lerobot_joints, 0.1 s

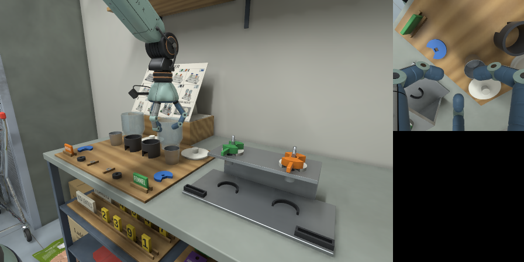R joints -1 20 100 -1 54 -16, 472 2 145, -3 -1 -100, 96 29 -3, 47, tips 0 -32 133, 28 16 132, -27 16 132. Torso joints 276. Base. Camera 15 -434 311, 80 54 -26, 56 -83 0
{"j1.pos": -0.5, "j2.pos": 19.9, "j3.pos": 99.7, "j4.pos": -0.7, "j5.pos": 54.5, "j6.pos": -15.7, "grip.pos": 33, "thumb_x.pos": 0.0, "thumb_y.pos": -31.9, "thumb_z.pos": 132.6, "index_x.pos": 27.8, "index_y.pos": 15.7, "index_z.pos": 132.5, "middle_x.pos": -27.2, "middle_y.pos": 15.7, "middle_z.pos": 132.1, "t1.pos": 276.2, "forward.pos": 0.0, "left.pos": 0.0, "turn_left.pos": 0.0}

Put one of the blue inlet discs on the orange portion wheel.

{"j1.pos": -7.6, "j2.pos": 20.6, "j3.pos": 101.3, "j4.pos": -1.1, "j5.pos": 52.3, "j6.pos": 3.1, "grip.pos": 33, "thumb_x.pos": 0.0, "thumb_y.pos": -31.8, "thumb_z.pos": 132.6, "index_x.pos": 28.4, "index_y.pos": 16.2, "index_z.pos": 132.4, "middle_x.pos": -27.7, "middle_y.pos": 15.9, "middle_z.pos": 132.0, "t1.pos": 276.2, "forward.pos": -0.2, "left.pos": 0.2, "turn_left.pos": 0.0}
